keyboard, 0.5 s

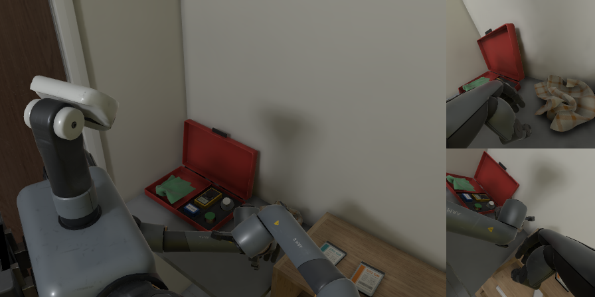R 93 860 733, 1 100 0, 45 0 89, 20, tips 17 28 124, 25 66 125, 6 65 125, -14 65 121. L 100 1006 999, 28 94 18, 34 7 -94, 35, tips 17 -21 124, 26 -72 125, 6 -73 125, -15 -73 121. Base. Camera 1855, 0 57 82, 100 0 0

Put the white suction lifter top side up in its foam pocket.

L> a43 r41 w38 i13 e21 j13 z9
